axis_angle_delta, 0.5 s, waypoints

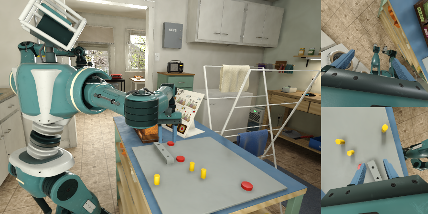R 211 -468 137, -12 -9 -99, -66 75 1, 50. L 352 221 288, 0 0 -100, 0 -100 0, 110. Base. Camera -436 -784 469, 85 46 -25, 49 -87 3

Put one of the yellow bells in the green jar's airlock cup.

right position: -11.6 -1.7 -5.8; rotation: -0.05 0.09 -0.99 31.2
left position: 0.0 0.0 0.0
base: 0.0 0.0 0.0
